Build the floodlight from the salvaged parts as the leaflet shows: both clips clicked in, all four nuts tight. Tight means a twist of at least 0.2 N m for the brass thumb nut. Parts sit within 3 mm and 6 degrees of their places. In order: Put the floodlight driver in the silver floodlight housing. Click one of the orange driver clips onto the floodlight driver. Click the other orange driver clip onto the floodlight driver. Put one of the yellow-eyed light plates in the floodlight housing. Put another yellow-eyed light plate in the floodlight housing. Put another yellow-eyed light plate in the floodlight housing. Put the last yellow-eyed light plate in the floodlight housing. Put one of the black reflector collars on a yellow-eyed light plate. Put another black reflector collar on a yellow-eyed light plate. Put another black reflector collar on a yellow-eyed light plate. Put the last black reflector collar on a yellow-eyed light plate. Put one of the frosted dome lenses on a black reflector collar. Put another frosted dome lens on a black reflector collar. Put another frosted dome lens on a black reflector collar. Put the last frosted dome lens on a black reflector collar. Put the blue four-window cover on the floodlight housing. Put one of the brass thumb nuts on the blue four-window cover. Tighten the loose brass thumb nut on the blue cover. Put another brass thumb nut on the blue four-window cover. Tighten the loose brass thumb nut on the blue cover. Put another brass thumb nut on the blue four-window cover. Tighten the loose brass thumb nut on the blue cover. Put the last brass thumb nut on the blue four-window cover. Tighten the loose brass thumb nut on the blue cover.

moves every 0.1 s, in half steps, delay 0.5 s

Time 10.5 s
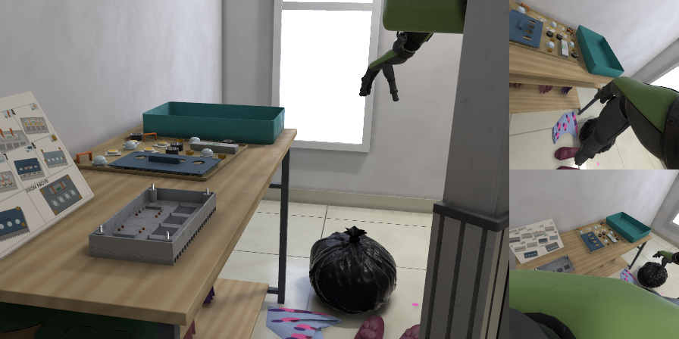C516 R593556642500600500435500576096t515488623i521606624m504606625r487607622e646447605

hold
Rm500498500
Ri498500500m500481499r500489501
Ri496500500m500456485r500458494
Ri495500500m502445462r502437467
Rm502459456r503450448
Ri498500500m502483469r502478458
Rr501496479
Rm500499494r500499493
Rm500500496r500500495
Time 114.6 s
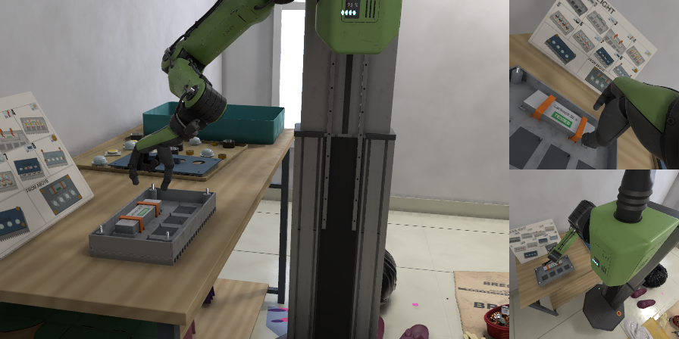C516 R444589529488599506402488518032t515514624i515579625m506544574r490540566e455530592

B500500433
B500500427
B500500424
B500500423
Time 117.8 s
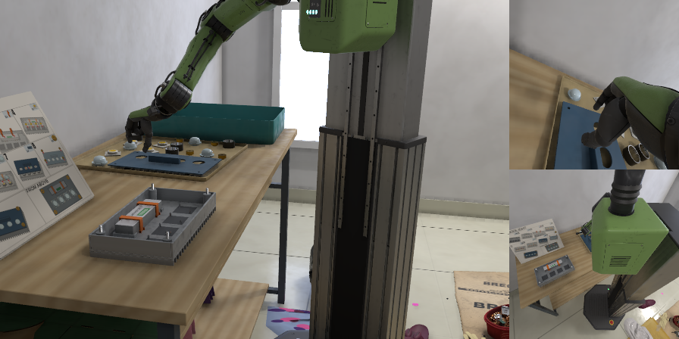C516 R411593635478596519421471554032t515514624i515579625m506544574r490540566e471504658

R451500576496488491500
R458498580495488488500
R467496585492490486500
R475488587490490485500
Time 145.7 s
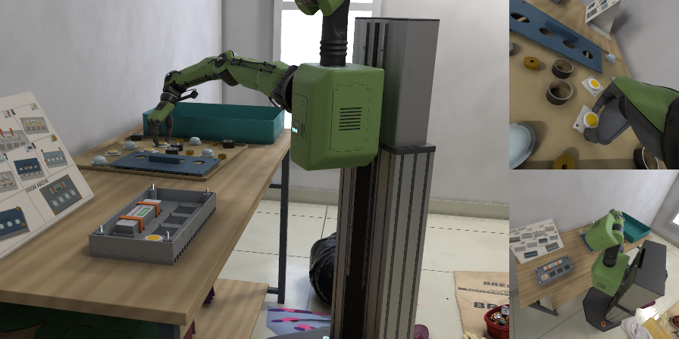C516 R420608702500600500446500416019t515523624i515571625m506543568r490541560e481542679

R482452458497484498500
R474460435496476500500
R473476421494472499500
R477488418494472499500
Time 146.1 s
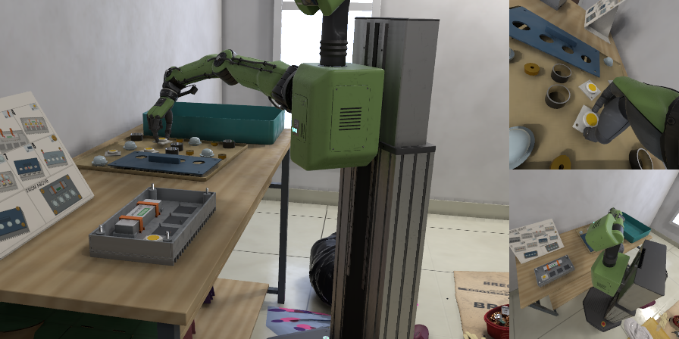C516 R420602702502600498447499415018t516524624i515572625m506544564r490542557e480540678

R482496417496472500500
R485500416497472498500
R488500414497472498500
R492500411496472500500
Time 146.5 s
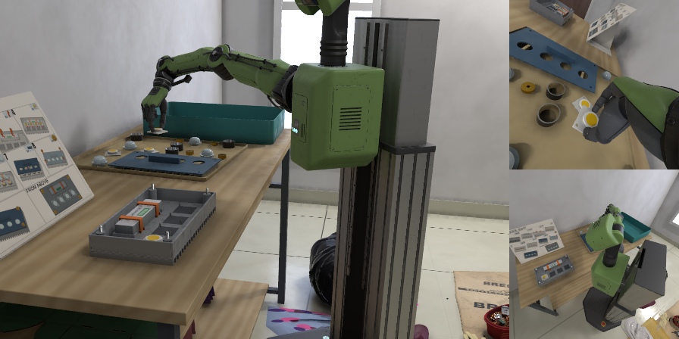C516 R416593692503600495459497409019t516524624i515571625m506544563r490542556e476534674

R497500411496472500500
R503500412496474500500
R507500413496474500500
R510498412497474501500
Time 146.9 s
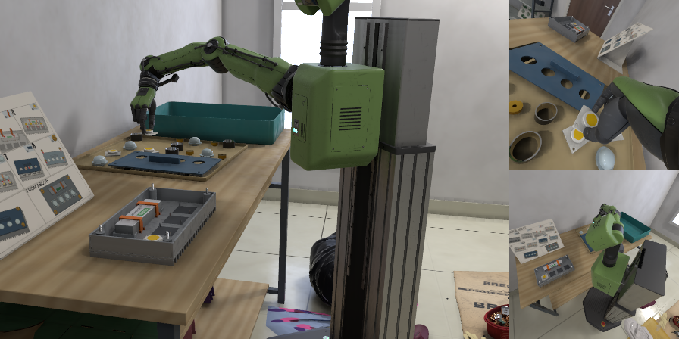C516 R412592674506600493480494402019t516524624i515571625m506544563r490542556e472529669

R514498412497474501500
R521498413497476501500
R527496414497476501500
R533494415497476501500
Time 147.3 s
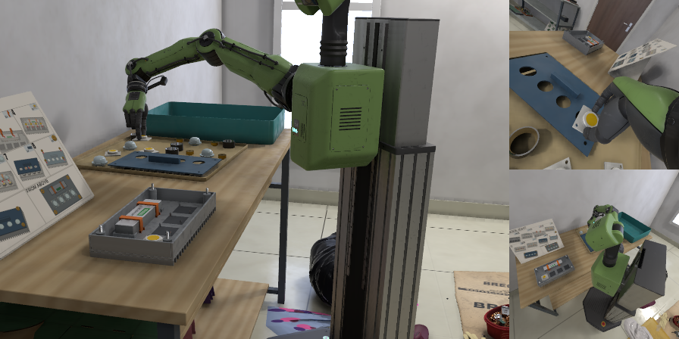C516 R412593654508599492500492400019t516524624i515571625m506544563r490542556e469523664

R538492418499476502500
R541492422499476502500
R544490428501476503500
R548490435501478503500
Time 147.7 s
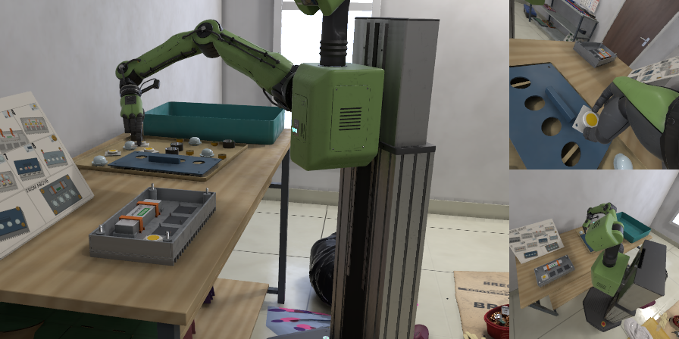C516 R416592635509599492519491402019t516524624i515571625m506544563r490542556e467515658

R545490443501482503500
R542492453500484504500
R539492462501486503500
R534492471501488503500
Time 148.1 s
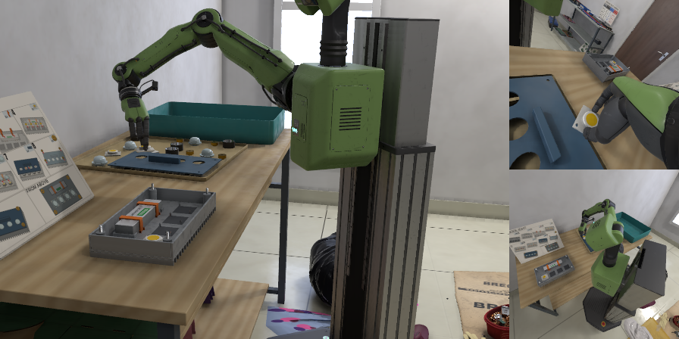C516 R424591618509599494537491407019t516524624i515571625m506544563r490542556e467507652

R527494476501490503500
R520496484501492503500
R511498492
hold
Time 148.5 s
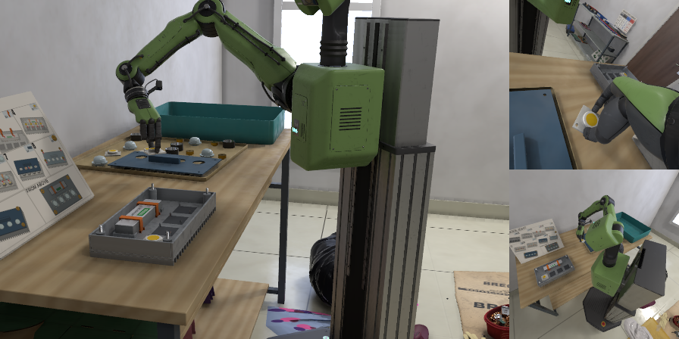C516 R433589606507600496549494413019t516524624i515571625m506544563r490542556e469500647

R502500501
hold
hold
B500500505
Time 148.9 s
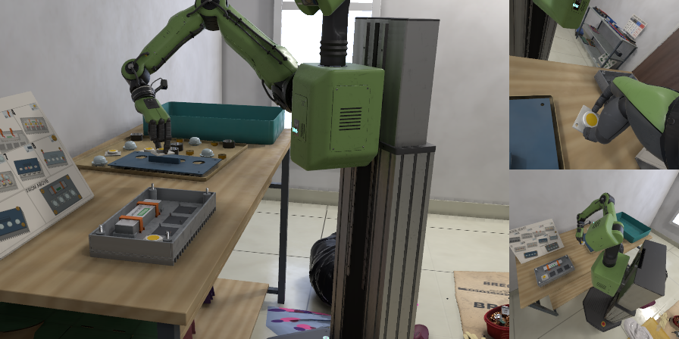C516 R438588602505600498555496417019t516524624i515571625m506544563r490542556e470497645

B500500516
B500500528
B500500539
B500500549
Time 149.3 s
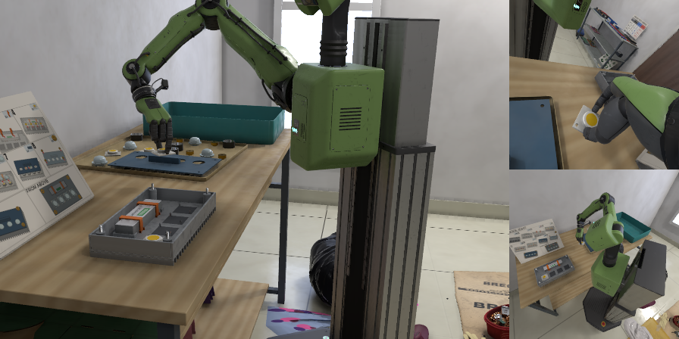C516 R439588602505600498555495417019t516524624i515571625m506544563r490542556e470497645

R501500498 B500500558
B500500565
B500500571
B500500576
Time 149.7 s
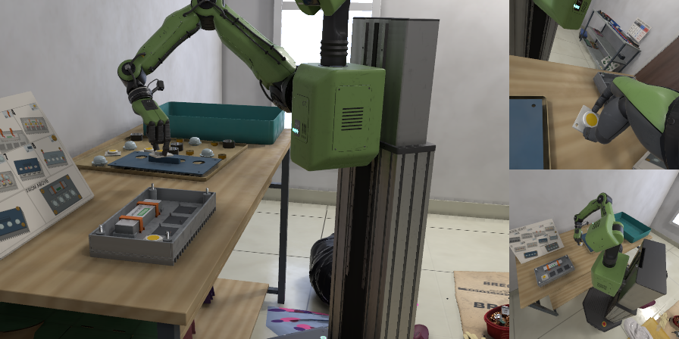C516 R437588593505600498561495421019t516524624i515571625m506544563r490542556e465497639

B500500578
B500500579
B500500579
B500500577
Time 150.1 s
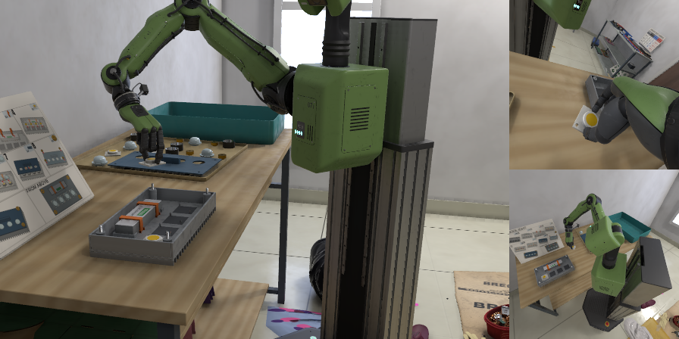C516 R436588569506600499575495434019t516524624i515571625m506544563r490542556e455497619

B500500572
B500500566
B500500559
B500500551
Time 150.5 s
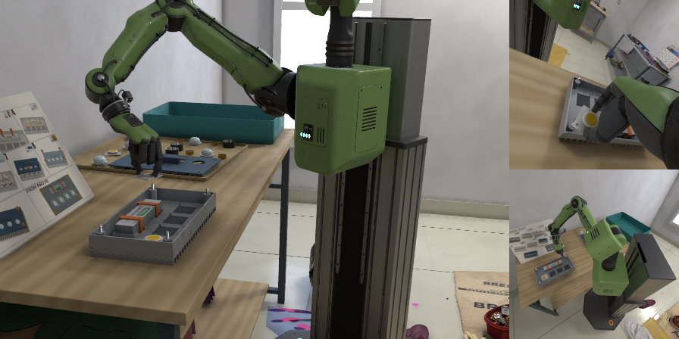C516 R440588541506600501588495454019t516524624i515571625m506544563r490542556e447497594

B500500541
B500500530
B500500519
hold
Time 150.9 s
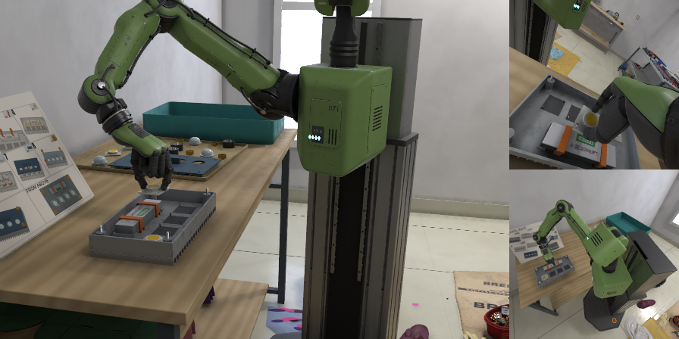C516 R449588517505600502596495472019t516524624i515571625m506544563r490542556e445497571

hold
hold
R499516502500498500500 B500500500
R496534503
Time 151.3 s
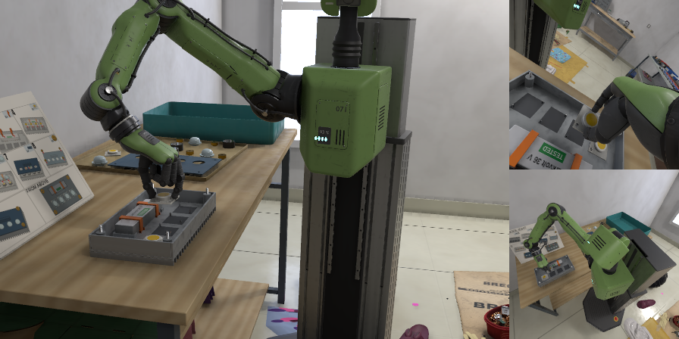C516 R455588507505600502598495482019t516524624i515571625m506544563r490542556e446497560

R497542501
R500542500498500503500
R502540501
R502536501498500503500
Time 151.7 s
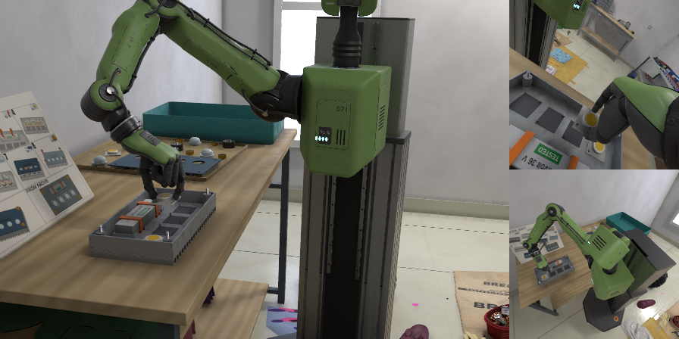C516 R455589507505600502598495483019t516524624i515571625m506544563r490542556e446498559

R501530498498500503500
R501524498498500503500
R503516499
R502512501501500503500
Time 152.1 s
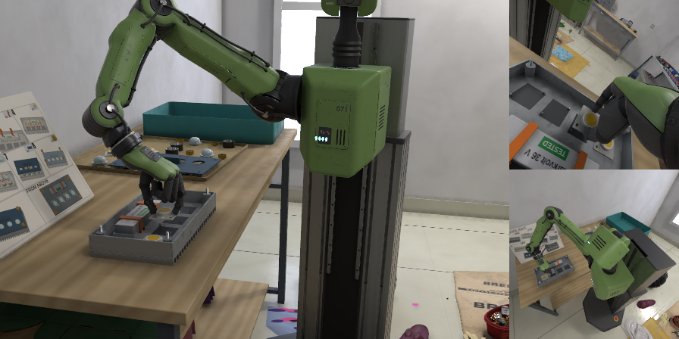C516 R455599507504600502598496483019t516524624i515571625m506544563r490542556e444502556

R500508500
R500506500499500502500
hold
hold
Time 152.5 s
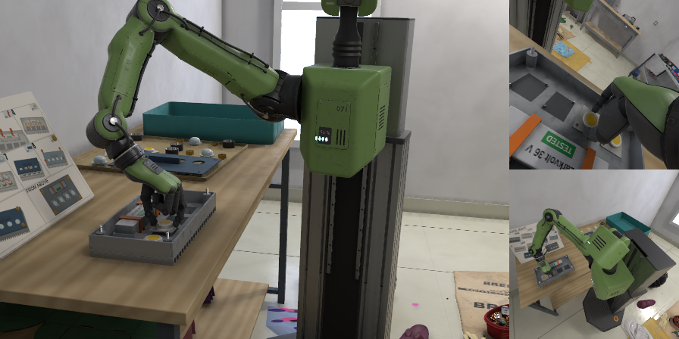C516 R455604507502600500599498483019t516524624i515571625m506544563r490542556e443504555

Rt500508498m500501499r500501500
Rt500505499i500495499m500500502r500500502
Rt500499500i500501500m500499507r500499505
Rt499494500i499505500m500500508r500496507
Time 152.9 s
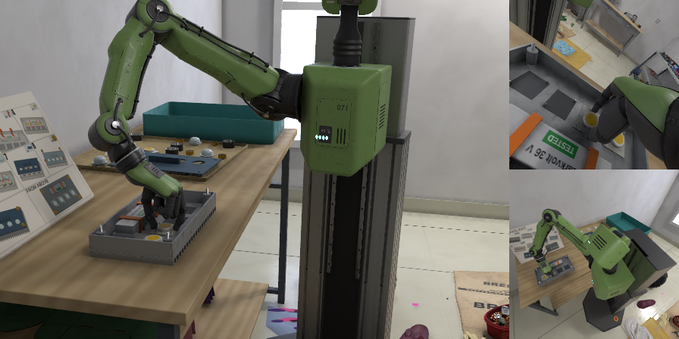C516 R455605507500600500599500483019t516524624i516571625m506544563r490542556e443504553

Rm500500506r500498507
Rt499493501i499506501m500500505r500499505
Rt499495501i500502501
hold
Rt501500500
hold
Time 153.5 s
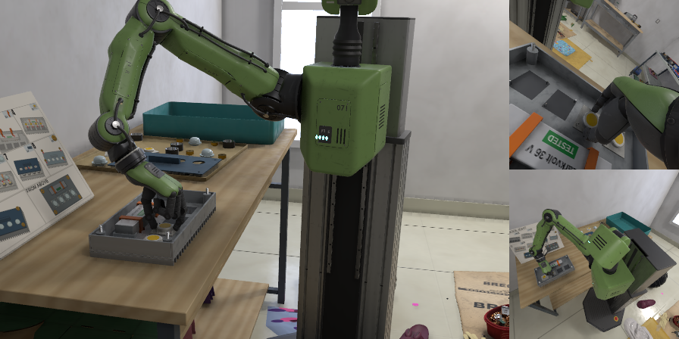C516 R455605507500600500599500483022t515521624i515573625m506544570r490540562e443504553

hold
R500498500t500501500
R501490498
R501478498e502480501
R500464500e500466500
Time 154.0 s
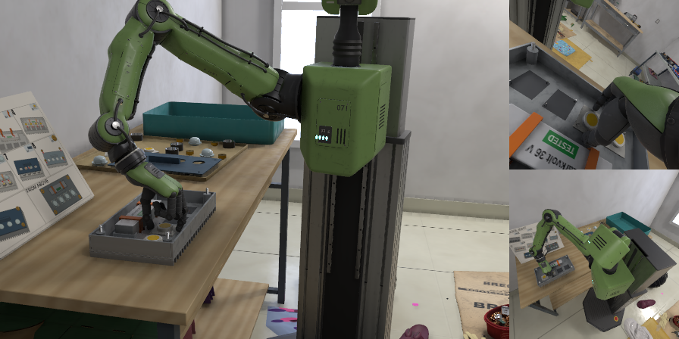C516 R455606507500600500599500483029t515516625i515577626m506544574r490540566e443504554

R502456501e500456500
R502450501e501454503
R500446500e501452503
R499448502e502454501
R499456502e500456500
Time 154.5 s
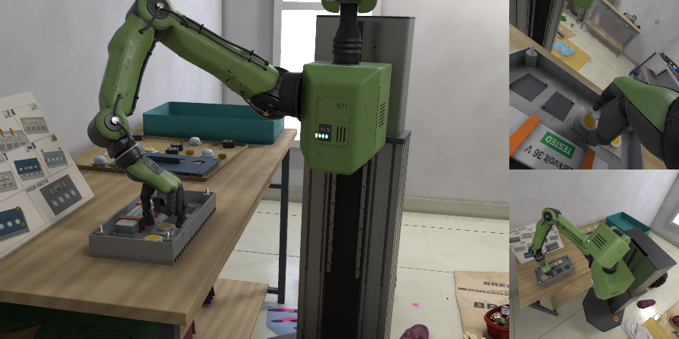C516 R455601507500600500599500483028t515517625i515577626m506544574r490540566e443500554

R499456502e500456500
R499456502e500456500
R502456501e500456500
R502454501e500454500
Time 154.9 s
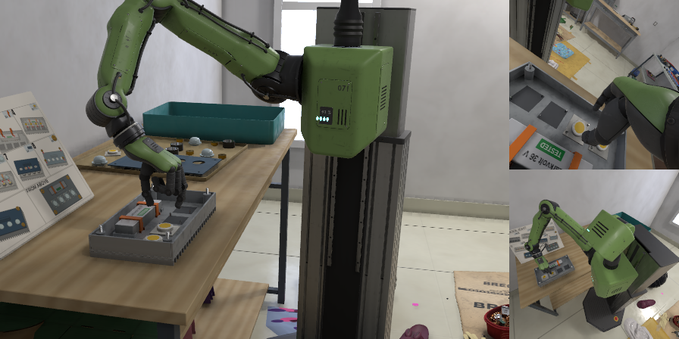C516 R455590507501600500599499483028t515517625i515577626m506544574r490540566e443489554

R500454500e500456500
R499454502e500456500
R499454502e500456500
R502454501e500456500
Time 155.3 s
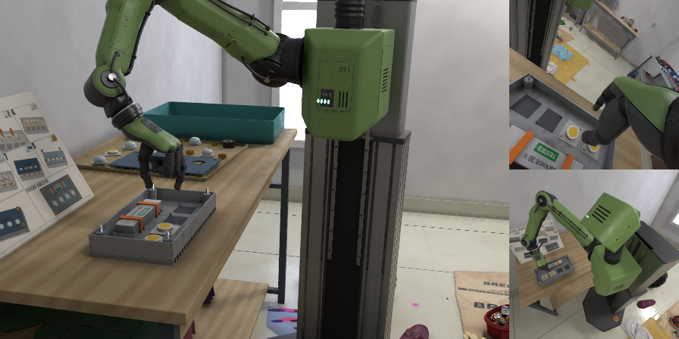C516 R455580507501600500599499483028t515517625i515577626m506544574r490540566e443480554

R502454501e500456500
R500456500e500456500
R499464502e497460496
R499476502e497470496
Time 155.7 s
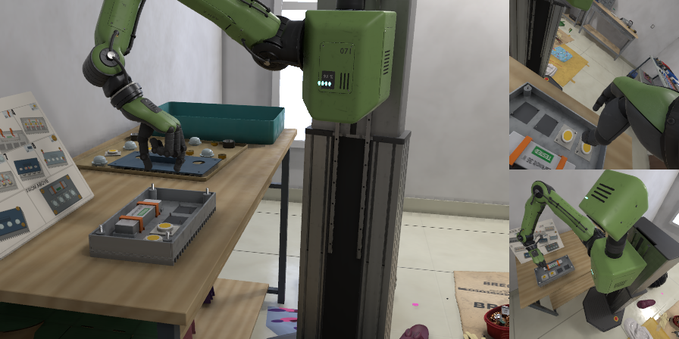C516 R455570507501600500599499483028t515517625i515577626m506544574r490540566e443470554

R500488500
hold
hold
hold
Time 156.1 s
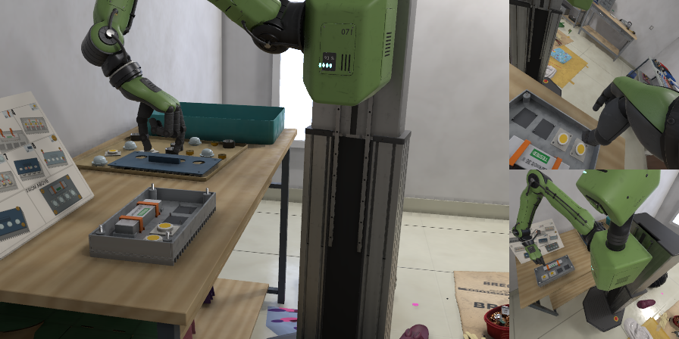C516 R455561507501600500599500483028t515517625i515577626m506544574r490540566e443460554

hold
B500500494
B500500479
B500500463
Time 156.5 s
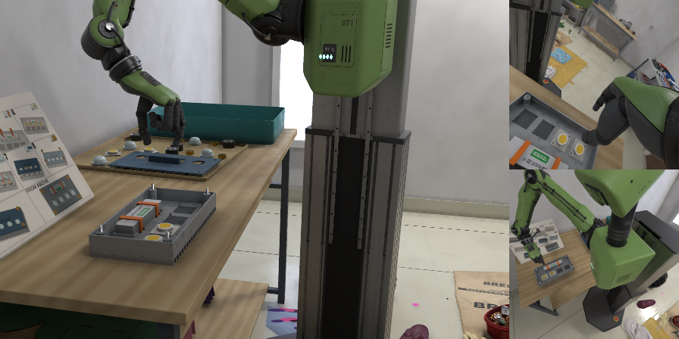C516 R455560507500600500599500483028t515517625i515577626m506544574r490540566e443458554

B500500455
B500500460
B500500476
hold
hold
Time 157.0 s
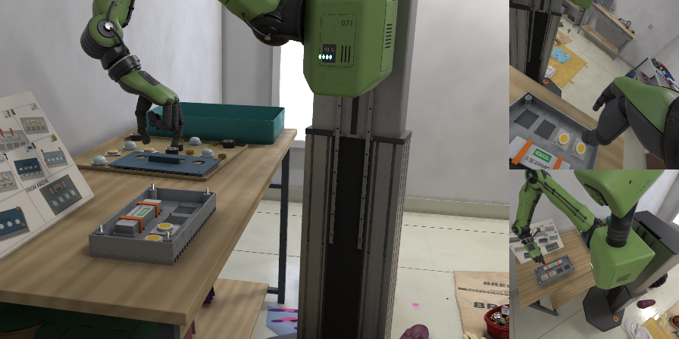C516 R452560511500600501598500479028t515517625i515577626m506544574r490540566e442458560

hold
hold
hold
R490510506500506496500t500497500i500502500
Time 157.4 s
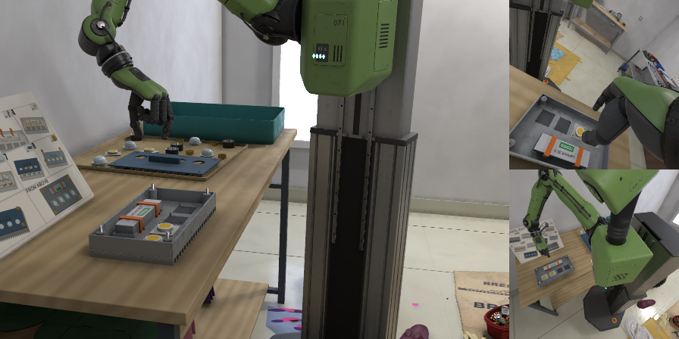C516 R447560522501600500595499470028t515517625i515577626m506544574r490540566e441458570

R480520512502514492500
R468530521501522489500
R458536530501526487500
R452540537501530487500
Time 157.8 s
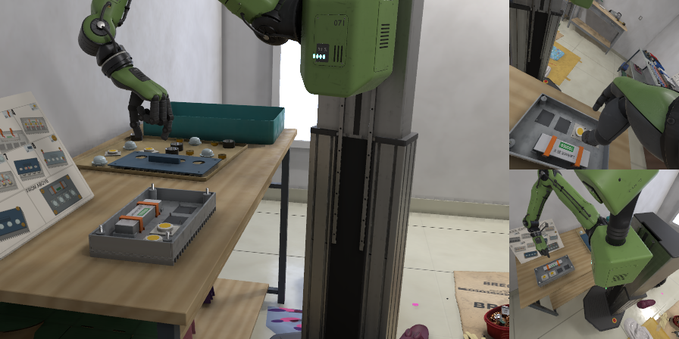C516 R447560522500600500595500470028t515517625i515577626m506544574r490540566e441458569

R449544543502532488500
R449544547504534489500
R450542553504534489500
R451540555501534489500
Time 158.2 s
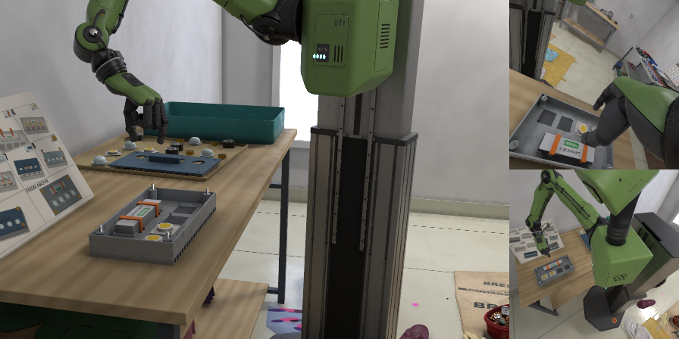C516 R442564525507600500591494459032t515515625i515579626m506544574r490540566e436467576

R452538558502534492500
R454536559504534493500
R456534563504534493500
R457532565504532493500
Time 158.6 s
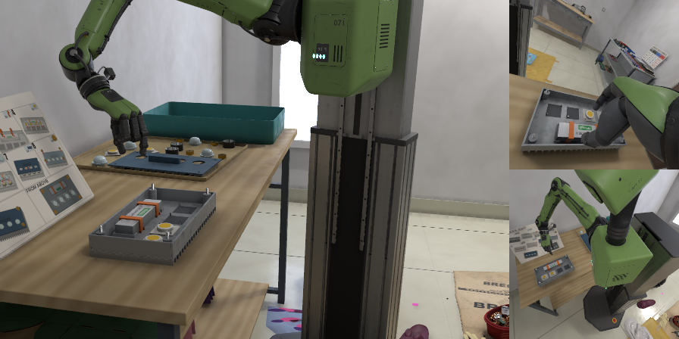C516 R431574535517599499577486438032t515514625i515579626m506544574r490540566e431479588

R458530568503532495500
R459528569505532496500
R459526571507532495500
R458522573507530495500
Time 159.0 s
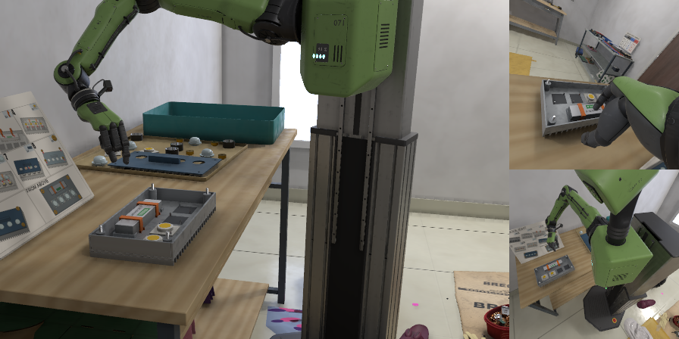C516 R421582547523597495558482420032t515514625i515579626m506544574r490540566e431490601

R459520573508530498500
R461518574508530498500
R463514575508530498500
R465514576508530498500
